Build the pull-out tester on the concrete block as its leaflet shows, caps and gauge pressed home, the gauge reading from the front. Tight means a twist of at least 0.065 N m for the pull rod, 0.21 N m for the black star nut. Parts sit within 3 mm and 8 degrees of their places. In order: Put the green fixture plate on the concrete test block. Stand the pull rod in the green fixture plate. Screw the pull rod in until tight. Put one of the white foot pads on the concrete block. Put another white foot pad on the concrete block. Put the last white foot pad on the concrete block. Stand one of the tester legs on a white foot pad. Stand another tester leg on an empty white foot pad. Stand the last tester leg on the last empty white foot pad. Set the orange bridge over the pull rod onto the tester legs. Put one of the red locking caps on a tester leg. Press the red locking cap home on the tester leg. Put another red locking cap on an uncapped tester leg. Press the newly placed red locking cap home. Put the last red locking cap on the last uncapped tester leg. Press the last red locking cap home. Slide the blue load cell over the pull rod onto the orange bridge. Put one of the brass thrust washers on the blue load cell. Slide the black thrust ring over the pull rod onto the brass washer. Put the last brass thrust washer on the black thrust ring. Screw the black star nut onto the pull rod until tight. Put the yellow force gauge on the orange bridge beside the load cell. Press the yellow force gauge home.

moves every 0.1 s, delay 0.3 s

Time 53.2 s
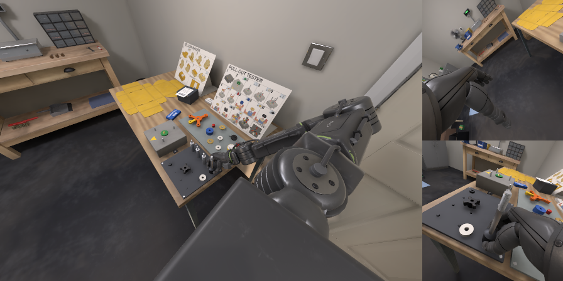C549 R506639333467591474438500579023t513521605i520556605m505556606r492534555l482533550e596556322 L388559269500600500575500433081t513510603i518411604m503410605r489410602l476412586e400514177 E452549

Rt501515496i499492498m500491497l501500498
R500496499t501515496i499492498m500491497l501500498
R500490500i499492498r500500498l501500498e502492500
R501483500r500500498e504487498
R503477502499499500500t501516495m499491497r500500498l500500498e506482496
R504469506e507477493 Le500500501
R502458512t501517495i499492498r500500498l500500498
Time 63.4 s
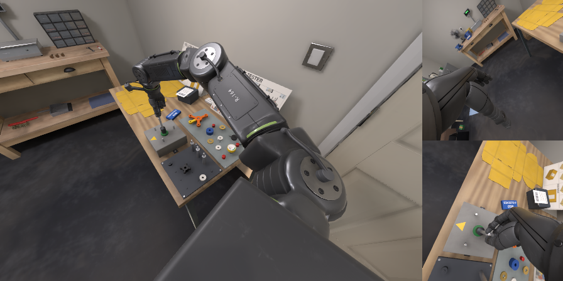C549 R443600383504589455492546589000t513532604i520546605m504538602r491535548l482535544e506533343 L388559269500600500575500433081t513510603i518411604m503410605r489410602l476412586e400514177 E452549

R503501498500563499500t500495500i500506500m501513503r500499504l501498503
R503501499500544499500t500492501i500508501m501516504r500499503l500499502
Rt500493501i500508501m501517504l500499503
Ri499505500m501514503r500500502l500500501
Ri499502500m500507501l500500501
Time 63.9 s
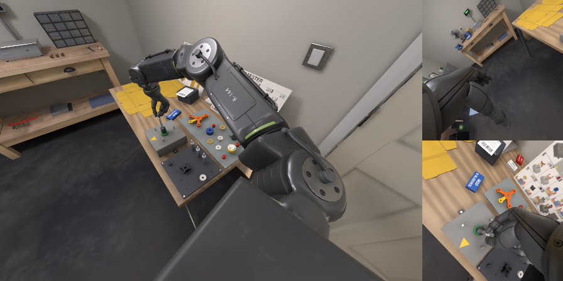C548 R443600383465589471568546557004t513529604i521550605m505542602r492534552l483533546e504531341 L388559269500600500575500433081t513510603i518411604m503410605r489410602l476412586e400514177 E452549

Ri500499500m499500500r500500502l500500502
Ri500499500m500497500r500500502
hold
hold
R501500501500483500500
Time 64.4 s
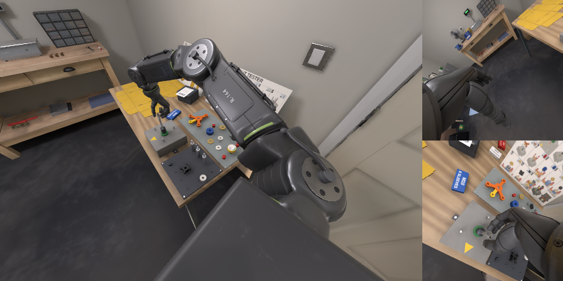C549 R443601383462589475575545548020t513524605i520556606m505558606r492534554l482533549e503531340 L388559268500600500575500433081t513510603i518411604m503410605r489410602l476412586e401514176 E452549

R500500502500460500500
R499499503500440500500
R498499502500431501500e506506504
R497499502501428501500
R497499500501428501500
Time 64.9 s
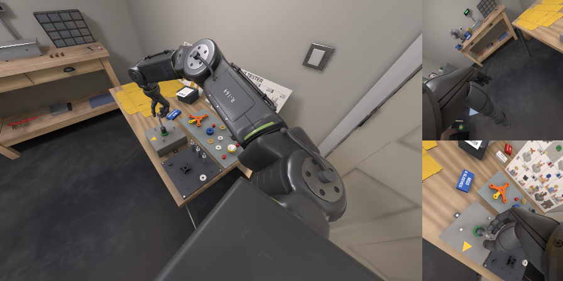C549 R443601383470589466560546566019t513524605i520555605m506556606r492534555l482533550e505532341 L388559268500600500575500433081t513510603i518411604m503410605r489410602l476412586e401514176 E452549

R496499499501427500500
R497499498500427500500e496513500
R497500497500427500500
R497499496500427501500
R498499494500427501500
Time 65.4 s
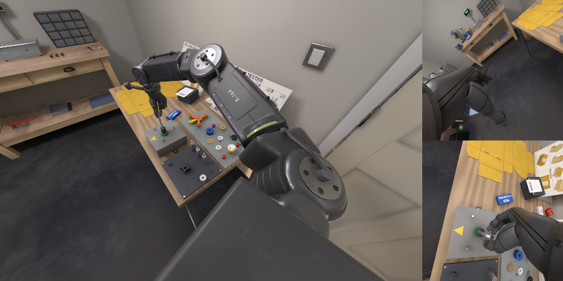C549 R443600383514589457473546585019t513524605i520555605m506556606r492534555l482533550e507536343 L388559268500600500575500433081t513510603i518411604m503410605r489410602l476412586e401514176 E452549

R500499494501427501500
R501500494501427500500e486511494
R502500494501427500500
R502499494500427500500
R503499494500427500500e484504491
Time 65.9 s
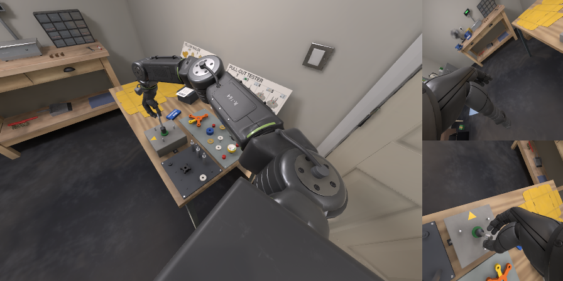C549 R442600383544589491412545517019t513524605i520555605m506556606r492534555l482533550e504542342 L388559268500600500575500433081t513510603i518411604m503410605r489410602l476412586e401514176 E452549

R504500494500427500500e483495490
R506499495500427500500t500501500i500499500m500498500e484487489
R506498496500427500500t500505500i500495500m500494500e483483487
R507498497500428500500i500495500e486482488
R508498498501428500500t500505500i500494500m500494500e493482493
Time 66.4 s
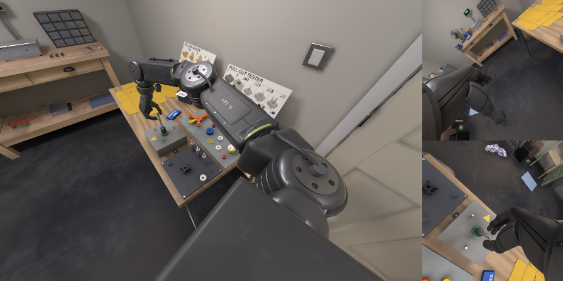C549 R442601382529589535443546431019t513524605i520555605m506555606r492534555l482533550e498541339 L388559268500600500575500433081t513510603i518411604m503410605r489410602l476412586e401514176 E452549

R509498498501428500500t500502499i500499499m500498499e501484498
R507499499500444500500t501511496i499495498m499495497r500500499l500500499e503492499
R505499499500467500500t502523490i498490496m499490494r500500497l501500498
Rt504532483i498486494m499486492
R502499498500497500500l501501498
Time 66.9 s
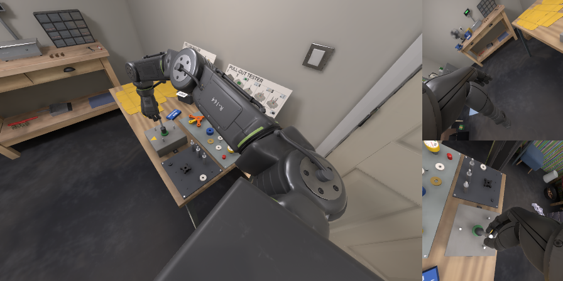C549 R443600382483589543532547417009t513528605i520549605m506548605r492534555l482533550e497533337 L388559268500600500575500433081t513510603i518411604m503410605r489410602l476412586e401514176 E452549

R501499497500516500500t504531483i497486493m500494497r500500498l501500498
R499498496500539500500t504529484i497489495m501496498r500500498l500500498
R497499496499558500500t504527486i498490496m501497499r500500498l500500498
R496500497499567500500t503524487r500500498l500500498
R497500498499570500500t502521490i497492497m499498500r500500498
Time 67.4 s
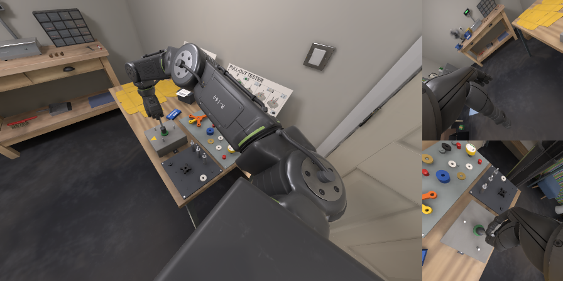C549 R444600382479589541540546421000t513534602i519544603m504538600r492534552l483533547e497533336 L388559268500600500575500433081t513510603i518411604m503410605r489410602l476412586e401514175 E452549

R498500499500571501500t500515494i497495498m499501501r500500498l500501498e503513505
R497500499500572501500t499510496i498497499m500503502r500501498e510512508
R497500500500572501500t499505498i499498499m501504502
R497500501500572501500t499504499i499499500m501505503l500501499e513506510
R497500501500571501500r500501499
